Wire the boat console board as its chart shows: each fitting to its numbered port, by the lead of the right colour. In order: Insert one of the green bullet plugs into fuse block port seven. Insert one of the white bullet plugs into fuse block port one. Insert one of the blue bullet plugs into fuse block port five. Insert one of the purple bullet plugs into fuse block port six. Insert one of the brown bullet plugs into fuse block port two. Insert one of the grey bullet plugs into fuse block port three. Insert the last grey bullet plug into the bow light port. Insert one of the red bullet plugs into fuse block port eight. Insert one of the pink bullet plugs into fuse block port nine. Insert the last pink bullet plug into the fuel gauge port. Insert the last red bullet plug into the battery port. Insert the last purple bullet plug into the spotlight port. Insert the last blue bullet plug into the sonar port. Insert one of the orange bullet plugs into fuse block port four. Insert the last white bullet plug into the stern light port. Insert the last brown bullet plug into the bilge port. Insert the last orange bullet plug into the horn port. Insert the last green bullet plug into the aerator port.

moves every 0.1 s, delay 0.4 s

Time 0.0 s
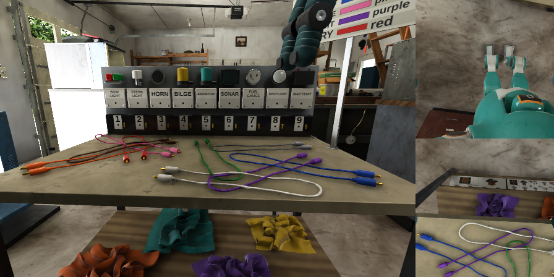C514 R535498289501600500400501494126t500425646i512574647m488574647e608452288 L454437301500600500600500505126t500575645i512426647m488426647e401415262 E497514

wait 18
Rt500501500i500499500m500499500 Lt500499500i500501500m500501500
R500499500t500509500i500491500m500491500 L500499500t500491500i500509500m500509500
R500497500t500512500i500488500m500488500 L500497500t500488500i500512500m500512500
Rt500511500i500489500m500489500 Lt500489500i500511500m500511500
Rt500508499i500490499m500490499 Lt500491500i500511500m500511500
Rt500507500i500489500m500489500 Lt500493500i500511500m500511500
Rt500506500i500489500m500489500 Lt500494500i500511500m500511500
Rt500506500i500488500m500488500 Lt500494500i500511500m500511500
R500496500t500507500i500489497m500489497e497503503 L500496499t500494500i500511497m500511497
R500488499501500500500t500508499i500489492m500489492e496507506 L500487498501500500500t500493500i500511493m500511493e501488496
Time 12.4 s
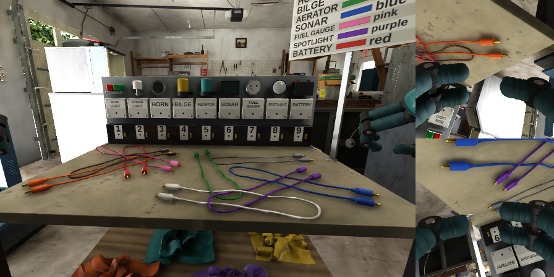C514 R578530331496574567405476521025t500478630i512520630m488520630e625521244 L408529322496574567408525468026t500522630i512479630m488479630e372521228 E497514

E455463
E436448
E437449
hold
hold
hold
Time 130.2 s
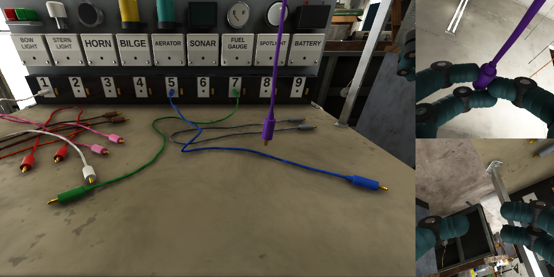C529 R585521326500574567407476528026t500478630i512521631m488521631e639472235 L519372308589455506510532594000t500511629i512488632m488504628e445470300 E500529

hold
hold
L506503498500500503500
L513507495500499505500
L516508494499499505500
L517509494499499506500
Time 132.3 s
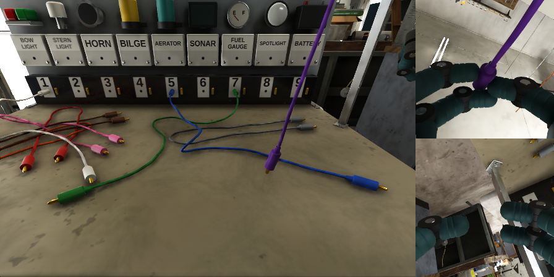C529 R585521326500574567407476528026t500478630i512521631m488521631e638472235 L542386299598484512495535593000t500511629i512488632m488504628e450461300 E500529

L460534512499497509500t500489492i500512494m500505496e466519497
L461537512498497510500t500487491i500514493m500506496e467521496
L463538512498497511500t500486490i500515492m500507495
L464539511498496511500t500484488i500516491m500508493
L465539508498496511500t500483487i500518490m500509493
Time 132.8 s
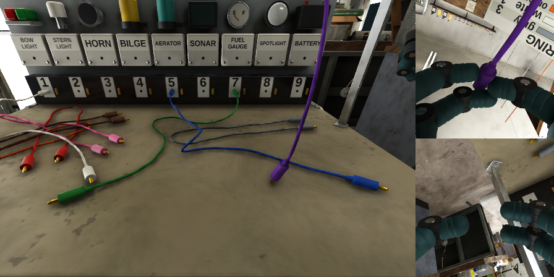C529 R585521326500574567407475527026t500478630i512521631m488521631e639472235 L525401305598497517485535592000t500511629i512488632m488504628e436468300 E500529

L468542508497496512500
L469543508497496512500
L470543508497496512500
L471543507496496512500
L471544506496496512500
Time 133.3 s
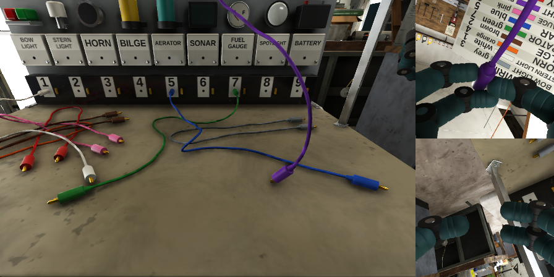C529 R585520326500574567407475527026t500478630i512521631m488521631e639471235 L505422311596517524472535589000t500510629i512488632m488505628e417478296 E500529

L472544506496496512500t500484488i500518490m500507494
L473545508496496512500t500486490i500516492m500506495
L476545510496495511500t500489492i500514493m500504496e483516483
L481547514496494511500t500492494i500511495m500501498
L486547517495493511500
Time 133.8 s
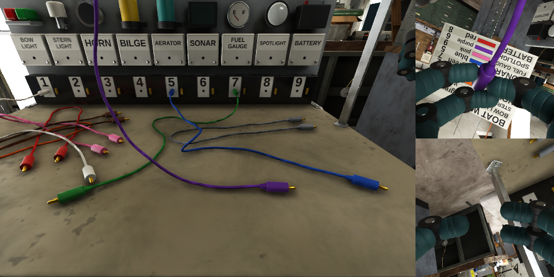C529 R585521326500574567407475527026t500478630i512521631m488521631e639472235 L489447314587539529457532584000t500510629i512488632m488505628e402487288 E500529

L492544519495489509500
L498541520496485508500t500491494m500503498
L504537520497483506500
L508533521497482505500
L511532522496482505500t500489492i500513493m500504496
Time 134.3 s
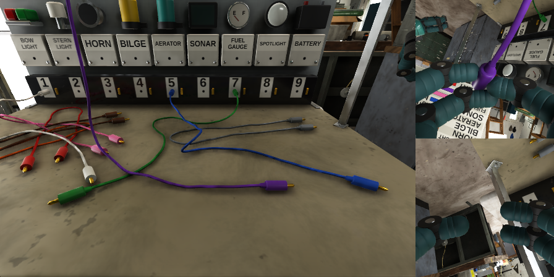C529 R585521326500574567407476528026t500478630i512521631m488521631e639472235 L478472322574558534442529576000t500510629i512488632m488504628e393495279 E500529

L513530523496483505500t500488491i500514493m500506496e521506512
L514530523496483505500t500486490i500516492m500507495e525507513
L514529523496482504500t500484488i500517490m500508493
L514529523495482504500t500483486i500519489m500509492
L514530523495483504500t500483487
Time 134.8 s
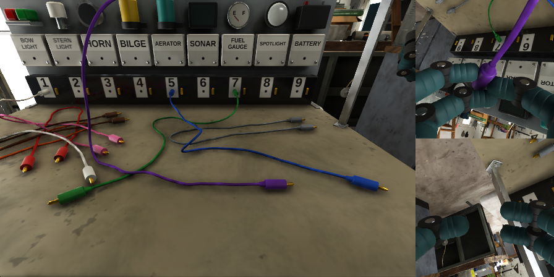C529 R585521326500574567407476528026t500478630i512521631m488521631e639472235 L481492334554568550418526552000t500510629i512488632m488504628e395499280 E500529

L514529523495483503500
L514530524495482502500m500508493
L513530524495483502500
L513531525495483502500
L512533527495484502500
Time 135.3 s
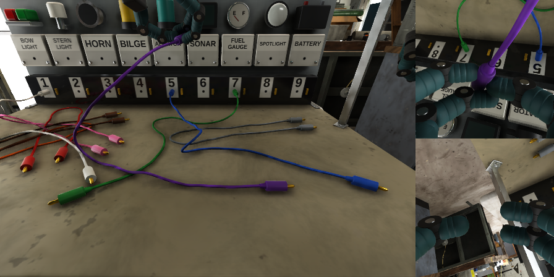C529 R585521326500574567407476528026t500478630i512521631m488521631e638472235 L488508347531576558405523520000t500510629i512488632m488505628e410502287 E500529

L510535529496486501500
L506535529498489500500
L503533528500491500500
L501528528501494500500
L500522527501496499500
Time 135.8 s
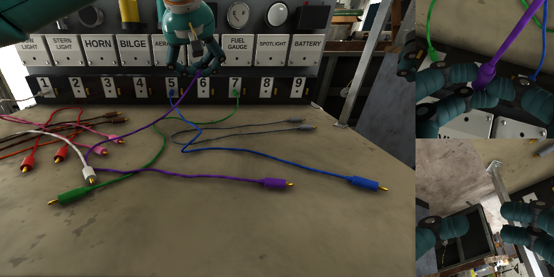C529 R585521326500574567407476528026t500478630i512521631m488521631e638472235 L495526361510582556403520487000t500510629i512488632m488505628e428504291 E500529

L500515524500498499500
L500508520
L500502512
L500501504t500485489i500518490m500507494
L500500501501500500500t500488491i500515492m500505496
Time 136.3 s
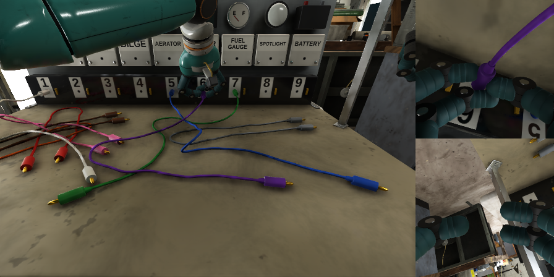C529 R585521326500574567407476528026t500478630i512521631m488521631e638472235 L496541376502583556406520474000t500510629i512488632m488505628e440504292 E500529

Lt500491494i500512494m500502498
Lt500492495i500511495m500501499
hold
L499501504504500500500m500502498
L498501508507501500500
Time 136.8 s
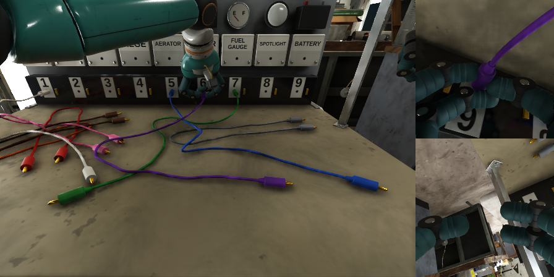C529 R585521326500574567407476528026t500478630i512521631m488521631e639472235 L496542380502583556406520474000t500510629i512488632m488505628e444502293 E500529

L499501508
L500500506
L501500504
L500500503
L500499503t500490493i500513494m500503497
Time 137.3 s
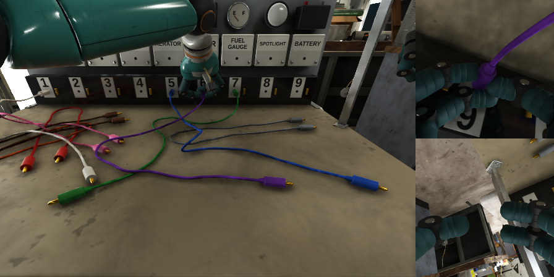C529 R585521326500574567407476528026t500478630i512521631m488521631e639472235 L495543383503579561405522476000t500510630i512488632m488504629e443503293 E500529

L500497503501500500500t500488492i500514493m500505496
L500496505t500487490i500515491m500506495
L500496506t500485489i500517491m500507494
Lt500484488i500518490m500508493
Lt500483487i500519489m500509493
